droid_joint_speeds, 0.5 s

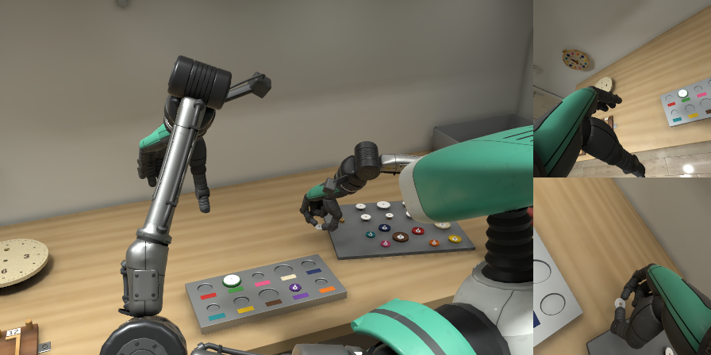R joints 104 44 -83 99 -115 69 -134, 622 -112 897, 0 1 -100, 97 22 0, 5, tips 18 32 107, 18 60 108, 7 44 67, -10 41 59, -21 40 54. L joints 121 59 -49 102 84 -115 38, 467 284 1185, 0 0 -100, -100 0 0, 96, tips 15 12 123, 21 -106 124, 4 -106 125, -13 -107 122, -28 -104 102. Torso joints 147. Base. Camera -242 613 1578, 75 -50 -44, -57 -82 -3

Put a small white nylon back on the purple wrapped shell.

[0.00, -0.31, -0.04, 0.31, -0.18, 0.21, 0.49, 0.98, 0.000, 0.000, 0.000, 0.000, 0.000, 0.000, 0.000, 0.000, 0.000, 0.000, 0.000, 0.000, 0.000, 0.000, 0.000, 0.00, 0.00, 0.00, 0.00, 0.00, 0.00, 0.00, 0.00, 0.000, 0.000, 0.000, 0.000, 0.000, 0.000, 0.000, 0.000, 0.000, 0.000, 0.000, 0.000, 0.000, 0.000, 0.000, 0.000, 0.000, 0.000, 0.000]
